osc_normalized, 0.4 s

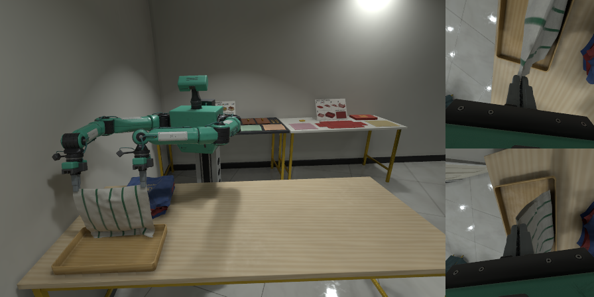R 830 -299 293, 29 8 -95, -92 -24 -31, 3. L 752 -17 298, 30 9 -95, -92 -24 -31, 3. Base. Camera 1563 553 797, -91 -23 -35, -23 97 -3

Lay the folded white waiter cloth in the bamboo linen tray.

[0.158, 0.045, -0.165, 0.034, -0.109, 0.002, 0.92, 0.165, 0.042, -0.164, 0.039, -0.117, 0.002, 0.96, 0.000, 0.000, 0.000]
